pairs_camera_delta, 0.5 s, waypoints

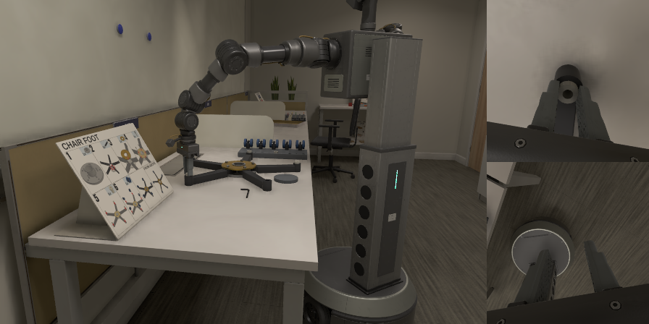R 609 -397 2047, 0 97 24, 84 -13 52, 38. L -224 41 1413, 0 97 24, -57 -20 80, 21. Base. Camera 429, 0 -97 -24

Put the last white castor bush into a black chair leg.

R: position x=+0 y=+0 z=+0 | L: position x=+0 y=+3 z=+1 rotation rx=+0.1 ry=+0.0 rz=+0.1 grip=+17 | base forward=+0 left=+0 turn_left=+0.0
